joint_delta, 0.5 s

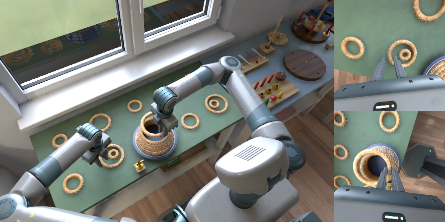R joints 88 19 -80 119 -88 99 5, 468 -16 153, 1 0 -100, -100 -8 0, 17. L joints 92 52 -102 118 -94 80 -89, 527 272 55, 0 0 -100, 42 -91 0, 30. Torso joints 607. Base. Camera 31 286 1131, 45 -32 -83, -53 -85 4

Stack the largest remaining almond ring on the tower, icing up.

R486484490514488491529497 L503499495501499497502500 B500500500
